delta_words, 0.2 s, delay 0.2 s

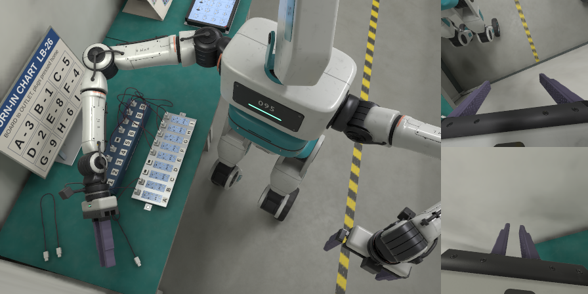R -279 979 125, 18 34 -92, -63 76 15, 25. L 351 923 123, 0 100 0, 86 0 -51, 128. Base. Camera 1183, 2 91 42, 100 -2 0

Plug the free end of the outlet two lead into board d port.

R right 10 down 49 away 31 tipaway 2 ccw 19 tipleft 25 L right 0 tipaway 0 B500500500
